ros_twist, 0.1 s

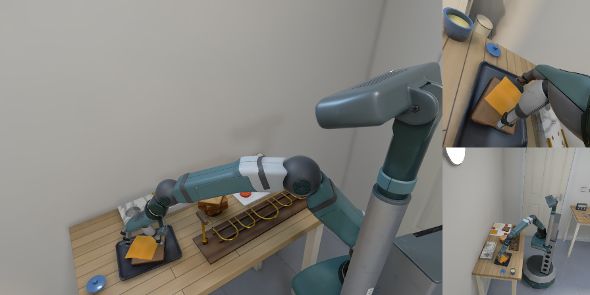R 334 622 47, 8 -3 -100, 32 95 0, 96, tips 15 -9 124, 21 101 126, 4 103 126. Camera -306 504 731, 84 -20 -50, -26 -96 -4

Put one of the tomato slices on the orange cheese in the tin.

twist: {linear: {x: 0.000, y: 0.001, z: 0.010}, angular: {x: 0.00, y: 0.00, z: 0.00}}
gripper: {position: 0.096}
thumb: {thumb_x: 0.000, thumb_y: 0.000, thumb_z: 0.000}
index: {index_x: 0.000, index_y: 0.000, index_z: 0.000}
middle: {middle_x: 0.000, middle_y: 0.000, middle_z: 0.000}
